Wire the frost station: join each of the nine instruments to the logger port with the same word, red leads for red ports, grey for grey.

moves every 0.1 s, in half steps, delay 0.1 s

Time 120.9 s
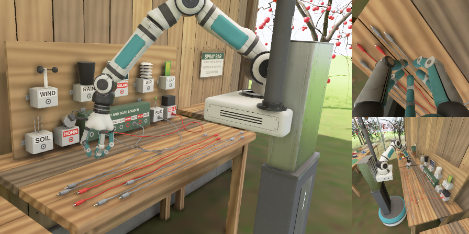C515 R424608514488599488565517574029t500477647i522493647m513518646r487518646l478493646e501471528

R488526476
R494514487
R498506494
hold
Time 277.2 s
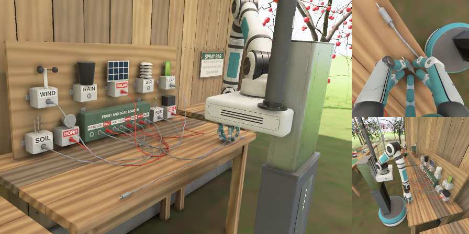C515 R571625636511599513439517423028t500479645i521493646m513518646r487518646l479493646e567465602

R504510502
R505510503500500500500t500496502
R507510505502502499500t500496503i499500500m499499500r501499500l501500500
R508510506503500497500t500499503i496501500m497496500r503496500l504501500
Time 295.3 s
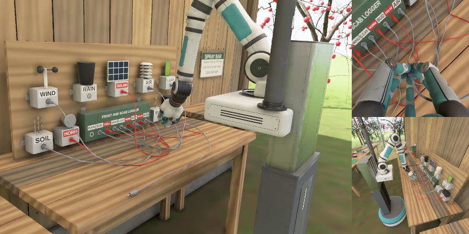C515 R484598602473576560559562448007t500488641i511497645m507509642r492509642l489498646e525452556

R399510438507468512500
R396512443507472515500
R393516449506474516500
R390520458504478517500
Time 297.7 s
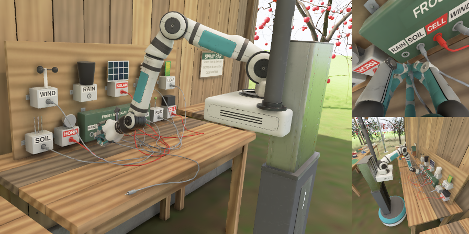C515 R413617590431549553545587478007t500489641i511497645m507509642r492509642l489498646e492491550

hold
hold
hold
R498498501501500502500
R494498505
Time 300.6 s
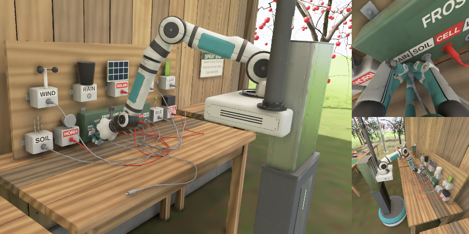C515 R405617595430548553544587480007t500490640i511499645m507509642r492510642l489499646e491495553

hold
hold
R499498506500502503500t500513492i471508476m485479481r515480482l532508475
R501498504t500504498i489503494m494492495r506492495l512503494
Rt500499500i500501500m499500500r500499500l501500500
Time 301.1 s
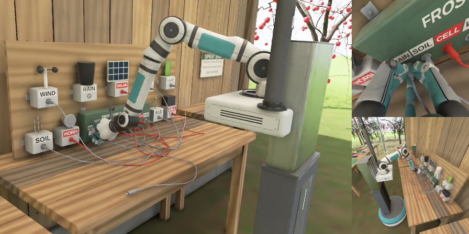C515 R405617595430547554543588480007t500490640i511499645m507509642r492510642l489499646e491495553

R501498504i500500499m500500499r500500499l500500499
R503498503t500500499i500500499m500500499r500500499l500500499
R507498499t500499500i500500499m500500499r500500499l500500499
R524494485t500498500i501500499m501501499r500501499l499499499
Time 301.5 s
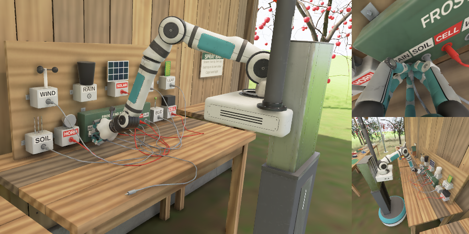C515 R405617595430547554543588480011t500488641i513498646m508511643r491512643l487498647e491495553

R546484467500500497500t500498500
R563466453498494488500i501500500
R572452446498488478500t500497502i503499501m502502502r499501501l499499500
R578434441497482471500t500495503i507497501m503504503r498503502l495497500
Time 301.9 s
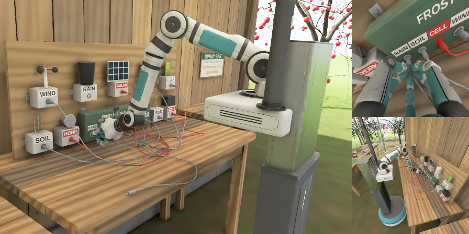C515 R413614589431550552547586480014t500486641i513497645m509512642r490513643l486497646e493487549

R580426434497478468500t500494504i507496501m503505503r497504503l493496500
R584438423496474464500t500495504i506497501r497504503l494497501
R588458412495470463500i503498501m502503502r498503502l496498501
R590476405495466463500t500498501
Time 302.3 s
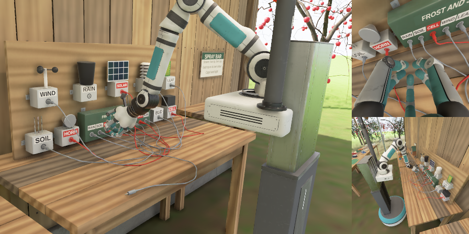C515 R431600574437566540568573487025t500480645i520494646m512516645r488516645l480494646e507464543

R589486403494462461500i501499500
R587494402492460462500t500499500
R586498400492458465500
R585502399490456466500
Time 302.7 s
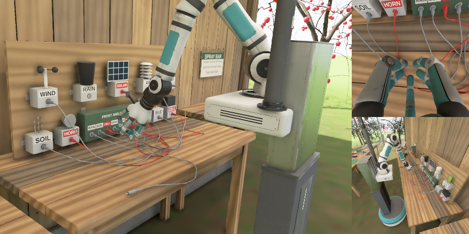C515 R450597552449583522586551506028t500478646i522493646m513518647r487518646l479493646e521451537

R584506397488454466500
R578512397488452466500
R572518396486450467500
R560526393486452470500
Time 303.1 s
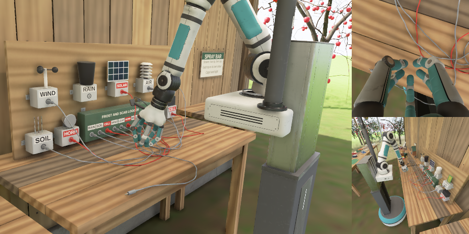C515 R468600529467594501589531533029t500477646i522493646m513518647r487518646l479493647e528446531

R543536395488454473500
R520544408492464481500
R504546427495474488500
R492540450496482493500
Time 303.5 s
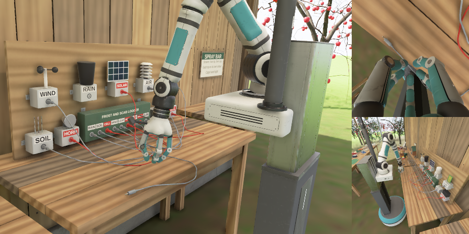C515 R478608507488598487579518559029t500477646i522493646m513518647r487518646l479493647e522451523

R487530469497490497500
R490516485
R495506494
hold
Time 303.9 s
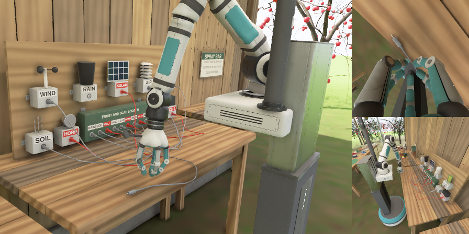C515 R476615499492598485574516565029t500477646i522493646m513518647r487518646l479493647e515458518

hold
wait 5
R503500500
hold
hold
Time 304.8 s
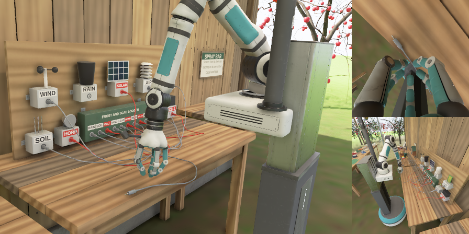C515 R475615498492598484574516565029t500477646i522493646m513518647r487518646l479493647e515458518

hold
R486510483501498502500
R468522464
R460526458503498503500
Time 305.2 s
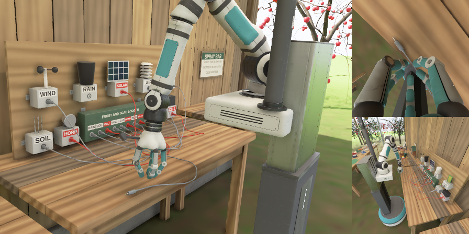C515 R473617496492598485573516566029t500477646i522493646m513518647r487518646l479493647e514459517

R462524461503498503500
R474522472
R486522483
R495520494
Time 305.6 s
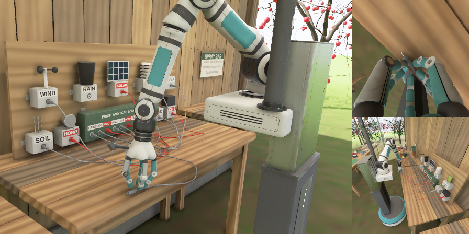C515 R465623489491599486573516567029t500477646i522493646m513518647r487518646l479493647e509466511

R499516498
R501512502
R503510500t500499501
R502510499t500498502
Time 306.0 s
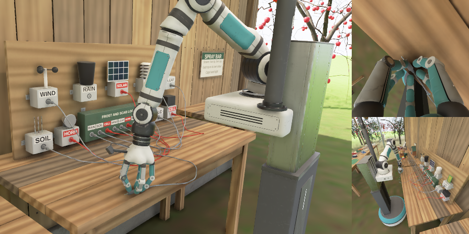C515 R464625488490598486572517567028t500479645i522493646m513518647r487518646l479493647e507469510

R500508497
R499510496t500495503
R498510494498500501500t500496503i499500500m499499500r501499500l502500500
R499512493495500504500t500499503i496501500m497496500r503497500l505501500
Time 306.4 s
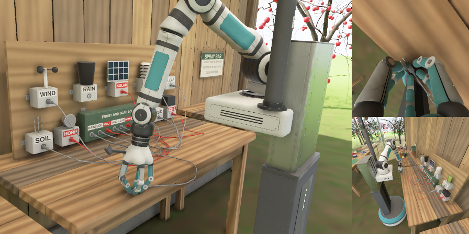C515 R463625487489598485572518567026t500482644i522493646m513518647r487518646l479493647e507470510

R499510496495500507500t500503501
R500508497494500505500t500498501i496502500m498497500r503496500l505502500
R499508496492500506500i496502500m501501500r503496500l505502500
R497508497492500506500i496502500r499500500l505502500
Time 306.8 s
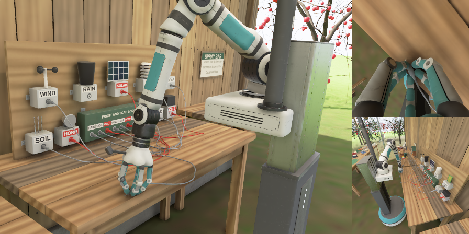C515 R462626485485597481572524566020t500482646i518494647m511514646r490515646l484494647e506470510

R497508497494500508500i495501500l505502500
R497508497494500508500i495501500l505502500
R497506497494500508500i495501500m502503502l506502500
R496504498494500508500t500504498i493502496m498498499r503497498l508502495
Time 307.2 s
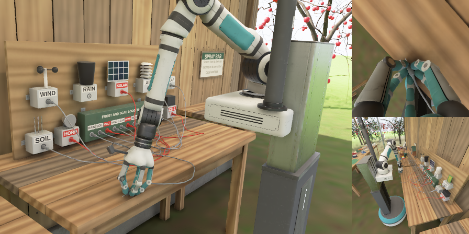C515 R462626485480595476570531564020t500479646i514496647m510514645r490514645l488496648e506471511

R496500498494500505500t500516492i477507484m489484489r512484488l523507483
R496496498495500504500t500526483i465511469m481474476r520473475l535511467
R500490500t500525482i462511463m479472471r522471470l538512462
R504488502t500522484i462509464m479474472r521474473l537510464
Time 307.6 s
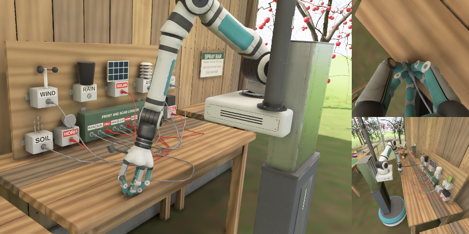C515 R460626484476593473569535563011t500485644i513498646m509510643r492509643l491498645e505471511

R503486500i463508466m479475473r520476474l536510465
R503482500m479476474r520477475
R501476502
R503468503
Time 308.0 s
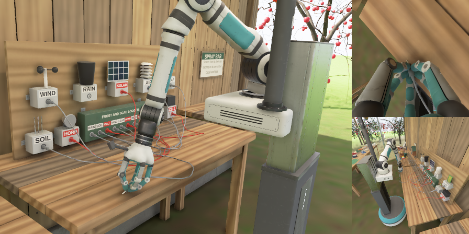C515 R461623484476593473569536563010t500485644i512498645m509510643r492509642l491498645e507468512

R505464503
R505476503
hold
R503500500
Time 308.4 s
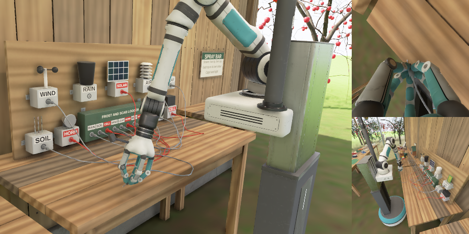C515 R461617485476593473569536563010t500485644i512498645m509510643r492509642l491498645e511464513

Ri462507466r521478475
hold
hold
hold
hold
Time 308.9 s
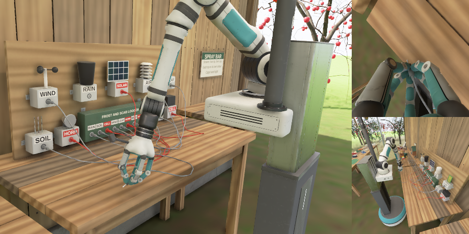C515 R461617484476593473569536563010t500485644i512498645m509510643r492509642l491498645e511464513

R497468518500506503500
R489436537499512508500i462506465m478477474l536510465
R480418563500524510500
R474418584504534507500r522479476
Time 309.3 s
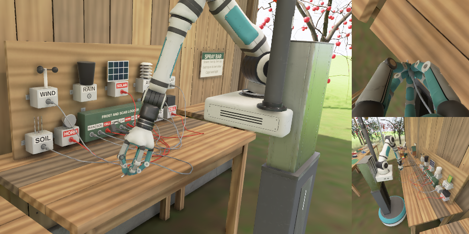C515 R459608490471592475572538558010t500485644i512498645m509510642r492509642l491498645e515458517

R468424596506542508500
R468432602508546509500
R467440605508546509500
R467446608506548511500
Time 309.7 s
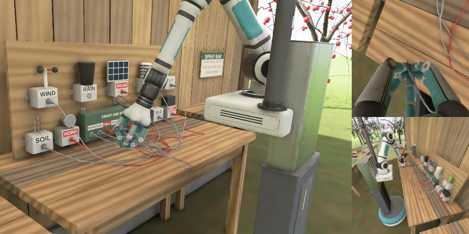C515 R451592512459591489584542535010t500485644i512498645m509510642r493509643l491498645e526448526

R467452608506546513500i461505465l537509465
R467454605504544515500
R463458603504544517500
R461462603505544519500
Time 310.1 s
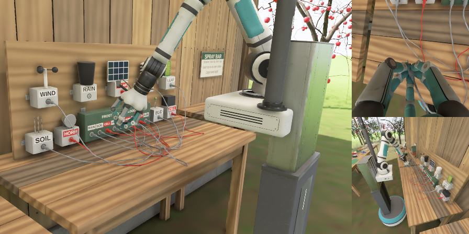C515 R444582536451587507587549507010t500485644i512498645m509510642r493509642l491498645e532444533

R456466601504542520500
R454468601504540523500i461505464m477478474r523480476
R448470600502540524500
R443472597500538526500
